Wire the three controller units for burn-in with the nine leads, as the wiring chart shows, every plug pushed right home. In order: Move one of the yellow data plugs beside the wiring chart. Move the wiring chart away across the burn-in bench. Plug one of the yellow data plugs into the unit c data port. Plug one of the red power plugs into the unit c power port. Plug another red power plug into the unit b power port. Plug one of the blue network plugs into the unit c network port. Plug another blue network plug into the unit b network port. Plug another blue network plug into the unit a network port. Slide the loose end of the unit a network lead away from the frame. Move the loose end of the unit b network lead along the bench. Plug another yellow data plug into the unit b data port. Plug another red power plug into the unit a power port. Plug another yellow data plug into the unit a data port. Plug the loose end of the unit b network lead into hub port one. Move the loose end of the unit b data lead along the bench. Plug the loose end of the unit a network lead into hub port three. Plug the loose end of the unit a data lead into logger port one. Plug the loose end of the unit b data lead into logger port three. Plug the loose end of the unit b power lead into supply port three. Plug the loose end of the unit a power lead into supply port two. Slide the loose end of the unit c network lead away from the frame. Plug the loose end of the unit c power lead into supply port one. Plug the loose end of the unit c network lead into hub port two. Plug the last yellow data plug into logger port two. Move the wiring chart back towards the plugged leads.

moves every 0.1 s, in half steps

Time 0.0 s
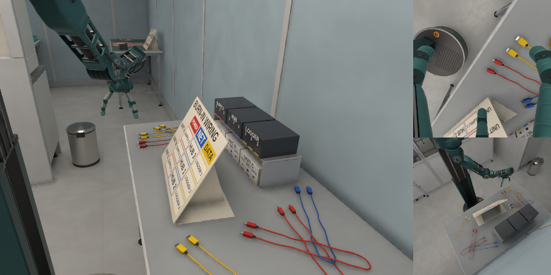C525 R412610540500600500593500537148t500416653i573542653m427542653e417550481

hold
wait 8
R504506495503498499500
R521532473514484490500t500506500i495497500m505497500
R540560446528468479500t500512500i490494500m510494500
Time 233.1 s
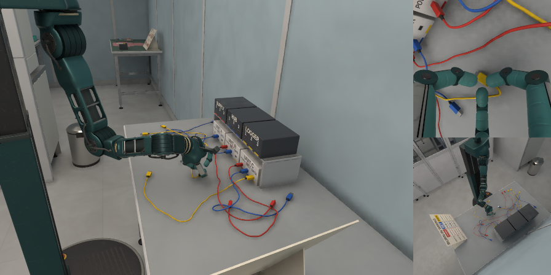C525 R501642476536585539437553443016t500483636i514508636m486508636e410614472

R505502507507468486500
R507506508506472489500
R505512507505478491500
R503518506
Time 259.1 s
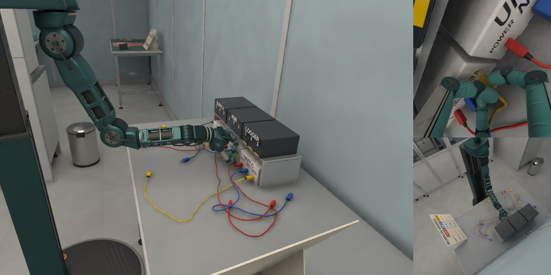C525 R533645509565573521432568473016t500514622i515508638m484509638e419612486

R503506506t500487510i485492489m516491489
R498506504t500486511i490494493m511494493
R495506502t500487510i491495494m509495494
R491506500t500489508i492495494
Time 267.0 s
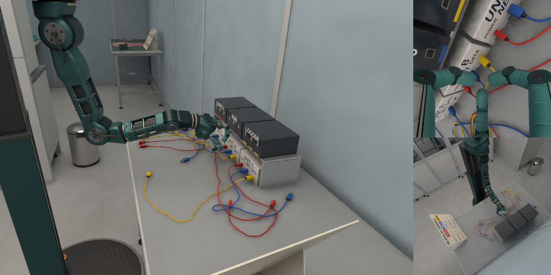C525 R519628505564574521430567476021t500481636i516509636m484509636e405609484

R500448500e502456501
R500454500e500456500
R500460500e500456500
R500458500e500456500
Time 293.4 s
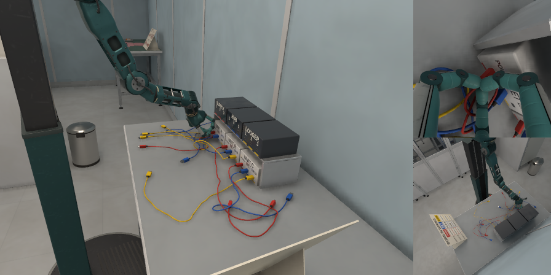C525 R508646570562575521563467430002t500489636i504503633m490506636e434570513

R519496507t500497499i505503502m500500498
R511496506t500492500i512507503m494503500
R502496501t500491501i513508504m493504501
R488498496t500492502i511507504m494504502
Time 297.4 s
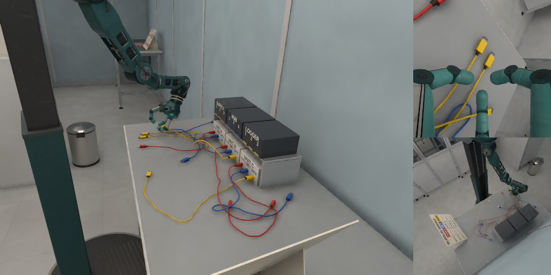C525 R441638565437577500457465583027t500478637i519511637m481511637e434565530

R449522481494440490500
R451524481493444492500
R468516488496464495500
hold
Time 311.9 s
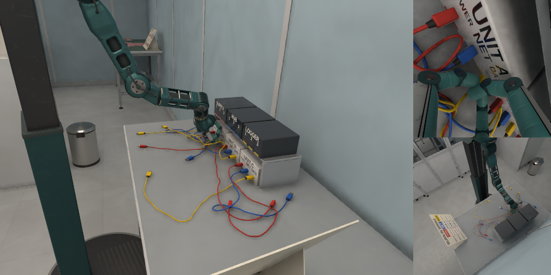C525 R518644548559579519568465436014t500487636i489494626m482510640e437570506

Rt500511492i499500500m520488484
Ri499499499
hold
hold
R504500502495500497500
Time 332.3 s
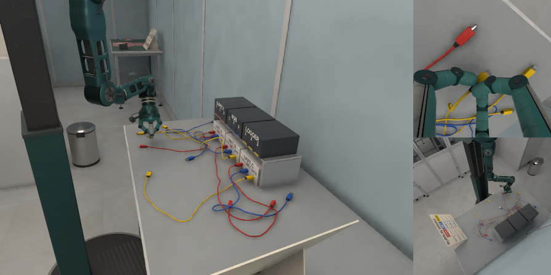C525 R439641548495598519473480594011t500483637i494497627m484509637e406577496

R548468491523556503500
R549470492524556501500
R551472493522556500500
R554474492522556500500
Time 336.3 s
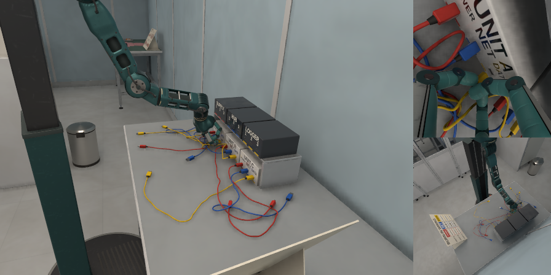C525 R517645547557580518567468434014t500484639i491495626m484509639e437570505

R503498504
R499496502
hold
hold
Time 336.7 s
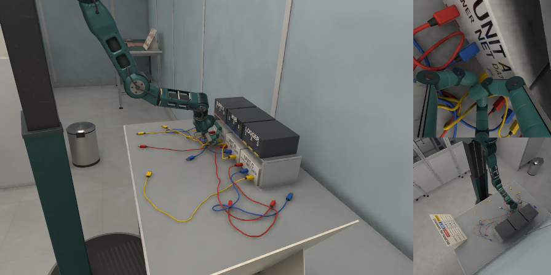C525 R517645548557580519567467433014t500484639i491495626m484509639e437571505

hold
R504500502
R505500503
R507500504
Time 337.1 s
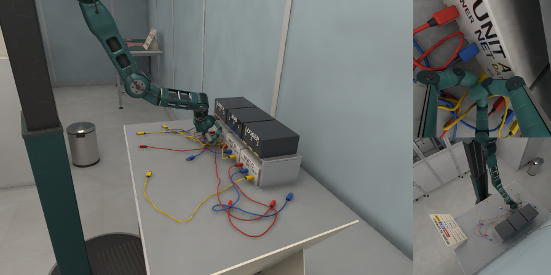C525 R517645548557580518567468433014t500485638i491495626m484510639e437571505

R508500502
R508500502
R508500502
hold
hold
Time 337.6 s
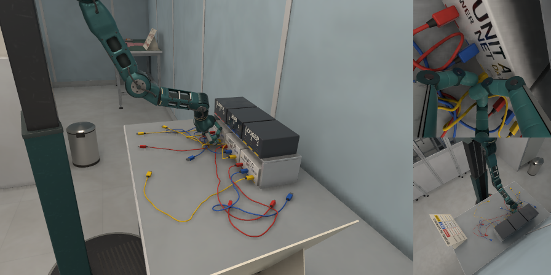C525 R517645548557580518567468434014t500485638i491495626m483510639e438570506

R514498503500500496500t500521483i494496493m528484475
R521498507502500492500t500527476i488493485m534481464
R526496507504500488500m534480463
R530492507504500488500t500527475i493496493m534480462
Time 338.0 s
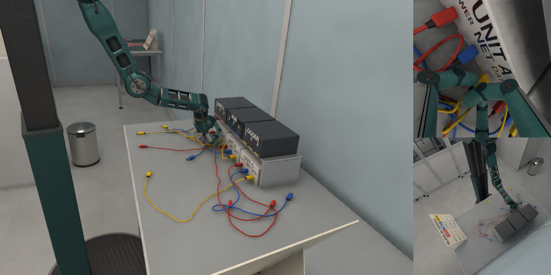C525 R518645548559578519566466433021t500485639i481489615m483510639e438570506

R532494508504500488500i499500503m535480462
R534494508503500490500i502501507
R529494506502500492500t500527475i501501505
Ri499500500
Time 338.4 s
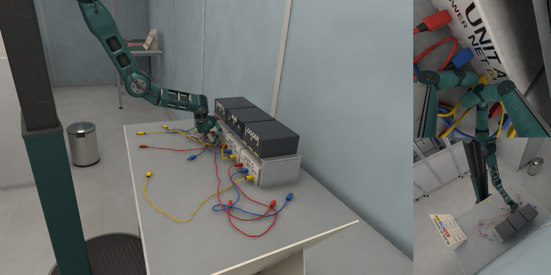C525 R519645549562576520565464433021t500485638i481489618m483510639e438570506

Ri498499497
hold
Rt500526476i501500499m534480464
R521496504t500523480i505503505m531482470
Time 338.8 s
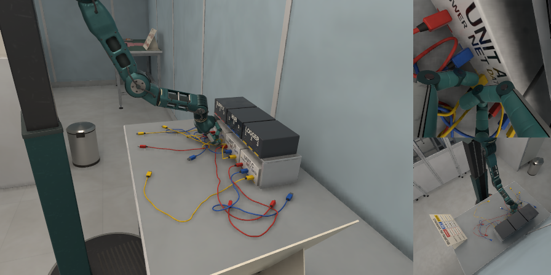C525 R519645549563575520565464433022t500485639i480488616m483510639e438570506

R516496504t500520484i508505509m528484476
R512498502t500517488i510506511m524486482
R511498501t500513491i510506510m519489487
R506500501t500510494i510506509m515492491
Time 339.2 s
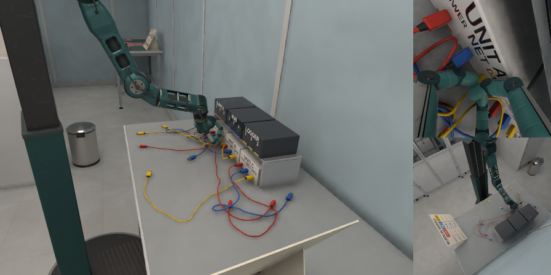C525 R519645549563575521565464433014t500485639i490494627m483510639e437571505

R501500498t500509494i508505506m513493492
R495500497t500508495i507504505m512493493
R489502495t500507495m511494494
R485502494t500504495i510506505m508496494
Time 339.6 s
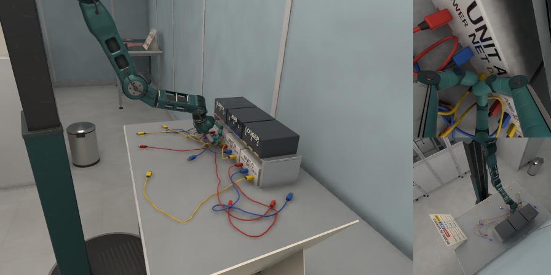C525 R519644548565574521564463433009t500485640i496498631m484509640e435572505

R479502493t500498497i517510506m502499496
R475500492t500494497i522512504m497501496
R472496493t500494498m496502497
R479488493i511506501m495503499
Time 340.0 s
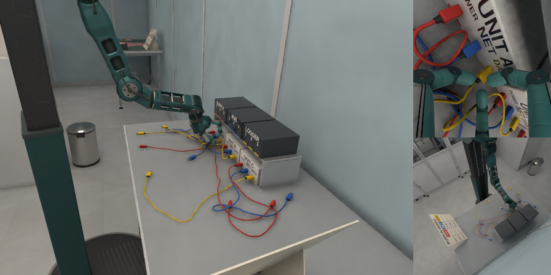C525 R514644547564574521564463433024t500479636i516509636m482510636e430573503

R482488495
R490494497m497501499
Rm498501500
hold
hold
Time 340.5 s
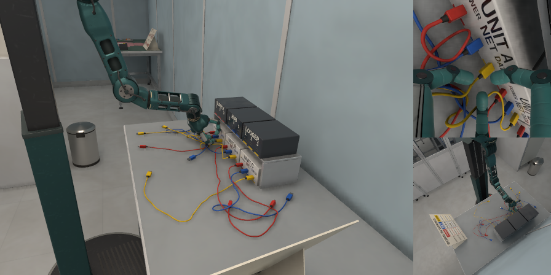C525 R512643546564574521564463433029t500478636i519511637m479512636e427574502

R472456490t500501500i499499500m501499501
R445418481t500502499i498499498m502499499
R447428472503482495500t500501500i499500500m501499500
R469466468505462487500t500501499i498499499m502499499
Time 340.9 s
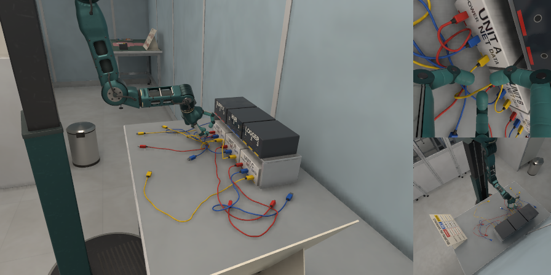C525 R504631543564573524567463436026t500479636i518510636m480511636e417576498

R488494467504450484500t500504498i494496497m506497497
R495508470504444484500t500508496i490494494m510494494
R494510472502442483500t500499501i502501501m500500501
R488508471500440482500
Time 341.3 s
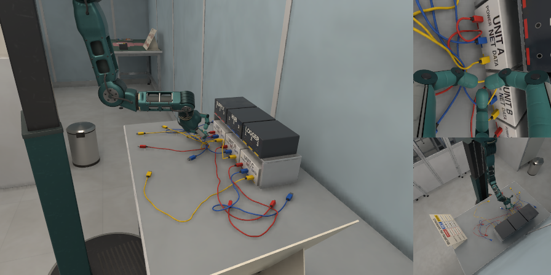C525 R502631537558565550582455464013t500484633i511507632m487507632e418576496

R482504473496440482500
R480500474493440483500
R477500475490442484500
R476498476490442484500
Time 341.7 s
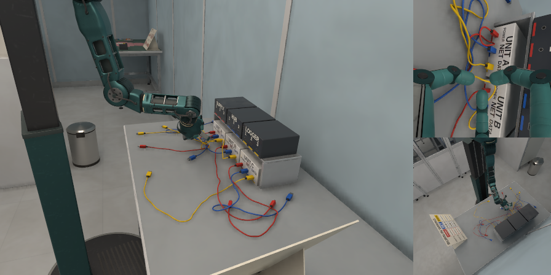C525 R497631532540561569583444502025t500479636i518511636m482510636e424575494

R474496480488440485500
R470496480487440486500
R469494482485442485500
R469494482484442487500
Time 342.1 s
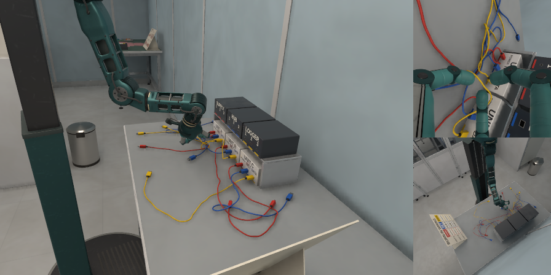C525 R491631528515564575567438540026t500479636i518511636m482510636e428574494

R470492484482442486500
R470492484481442488500
R471494487480442490500
R472494488480444490500
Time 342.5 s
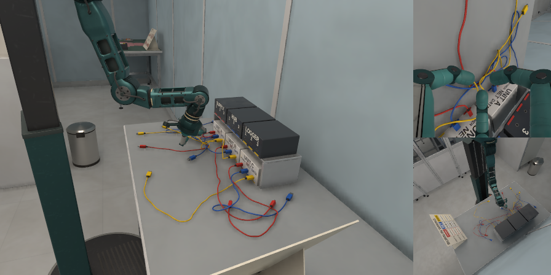C525 R484630524491573567538440570026t500479636i518511636m482510636e430574496

R474496489480444492500
R477498488479442493500
R480498490478442495500
R484500492478442495500
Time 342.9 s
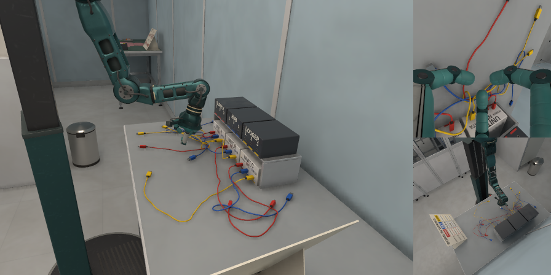C525 R478629521471583547502451587026t500479636i518511636m482510636e430573499

R490504493477442497500
R496506491479442498500
R502510492479444501500
R508514493480444503500
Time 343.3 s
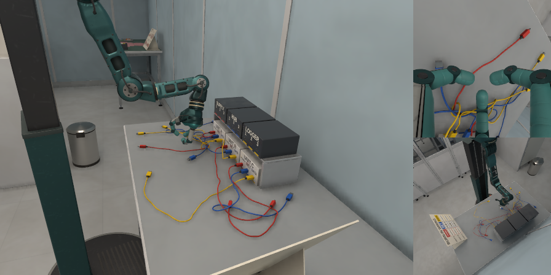C525 R477631518458589519465465587026t500479636i518511636m482510636e432573503

R517518493479442505500
R523520494481442506500
R532526494484442510500
R541530494485442512500
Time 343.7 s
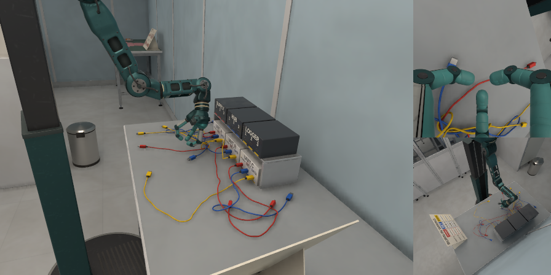C525 R481635516452587487433473569026t500479636i518511636m482510636e438570509

R548534493486444513500
R553536494489448512500
R540528496493462510500
R519514498
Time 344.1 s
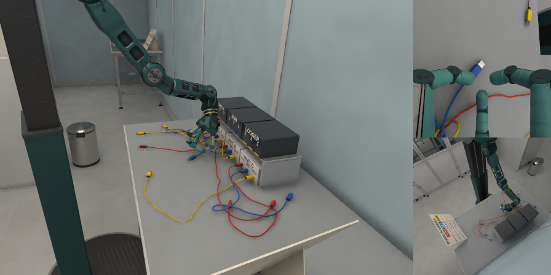C525 R491641514452580462415470544026t500479636i518511636m482510636e450562517

hold
R498500499
hold
hold
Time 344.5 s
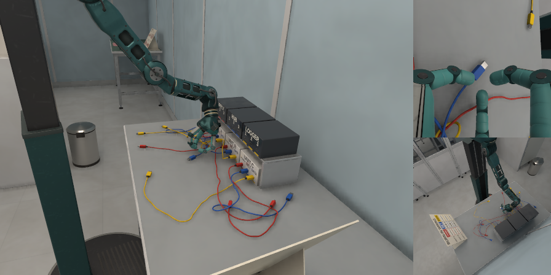C525 R491642514453580462414470542026t500479636i518511636m482510636e450561517

R503514506500486500500
R503526508500476500500
R494530499500480500500
R484530487
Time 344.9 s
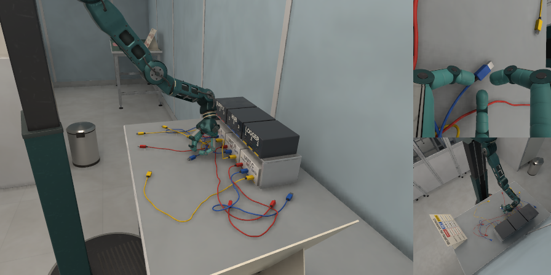C525 R492646514458579456410470532026t500479636i518511636m482510636e450561518

R482526482
R487518486
R495508493
hold
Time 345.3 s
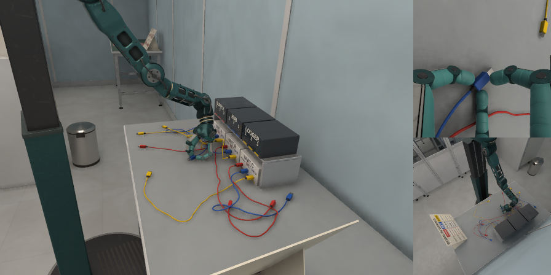C525 R489650512458580457410470532026t500479636i518511636m482511636e448563517

R498502499500500500500
Rt500503500i498499500m502499500
Rt500505500i496498500m504498500
hold
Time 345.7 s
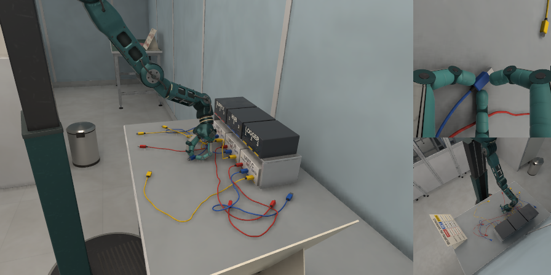C525 R489650512459580457410470531022t500481636i517510636m483510636e447563516

Rt500504500i496498500m504498500
Rt500504500i496498500m504498500
Rt500499500i496498500m499500500
Ri496498500
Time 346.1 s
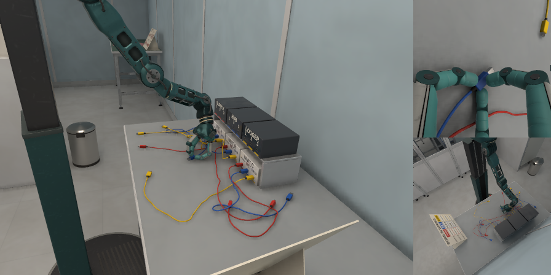C525 R489650512458580457410470531016t500484637i513507636m484509637e447563516

Ri496498500
Rt500499500i496498500
Ri496498500
Ri496498500
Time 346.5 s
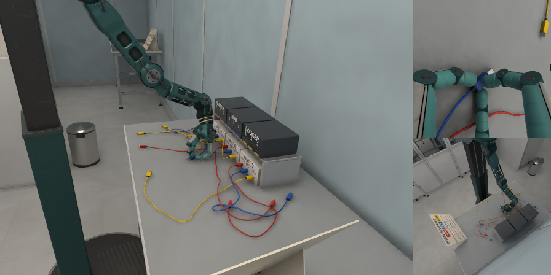C525 R489650512458580457410470531014t500482637i509505636m484509636e447563516

Rt500502499i498499498m502499499
Rt500504498i496498497m504498498
Rt500504498i496498497m504497498
hold
Rt500504498m505497497
Ri497498499
Rt500505497i497498498m506496496
Rm507496495
R497500496
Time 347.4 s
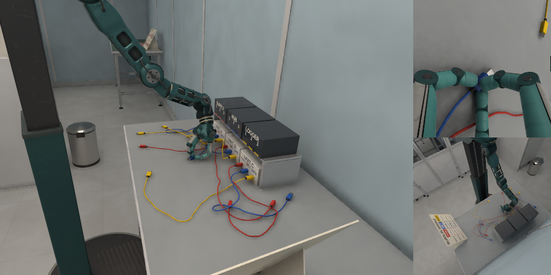C525 R489650511458580456410470531010t500484636i505503634m485509636e447563516

R487484486500504500500t500506496i496498498m508495494
R471468474500510500500t500507496m509494494
R454460463500514500500t500508495i497498499m511493493
R445460458499520502500t500509494m511493492
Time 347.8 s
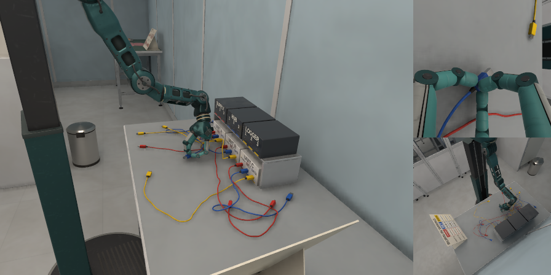C525 R484645507456580459412470537008t500484636i503502632m485509636e437570510

R455462470498532499500i497499500m512492491
R475462492498542495500t500510493m513492490
R498468517498550490500t500511492i497498499m513491489
R515472532499556488500m514490489
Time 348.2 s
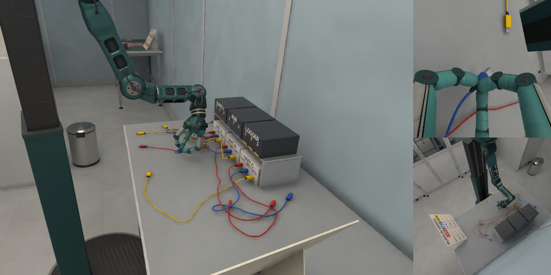C525 R477637505450582472424474560007t500484637i502501633m485509636e433572506

R523478534499560488500t500509493i500500501m511492490
R526484529501560489500i500500502m511492491
R526488520506560489500m511491490
R524490515507560490500m511491490
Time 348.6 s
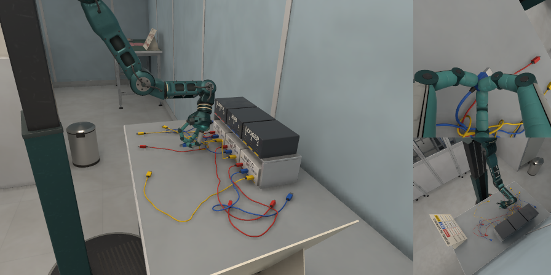C525 R482634512450587496454478586007t500484637i502501633m485509636e442568508

R524494510506560492500m511491490
R526496507506558492500i500501502m511491490
R524498501508558493500m511491490
R525500499510560494500i501501502m511490490
